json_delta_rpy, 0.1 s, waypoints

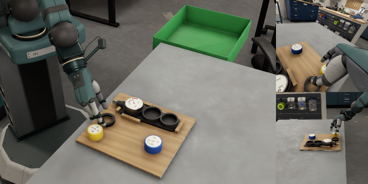R 631 -25 70, 27 36 -89, 80 -60 0, 34, tips 15 13 125, 15 81 126, 6 43 75. Camera 1266 -374 726, -63 46 -63, 59 81 0

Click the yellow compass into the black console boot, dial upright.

{"arm": {"position": {"x": 1.5, "y": -18.1, "z": -0.8}, "rotation": {"roll": 1.9, "pitch": -1.8, "yaw": -4.1}, "thumb": {"thumb_x": 0.0, "thumb_y": -0.4, "thumb_z": 0.0}, "index": {"index_x": 0.0, "index_y": 0.3, "index_z": 0.0}, "middle": {"middle_x": 0.0, "middle_y": 0.0, "middle_z": -0.3}}}
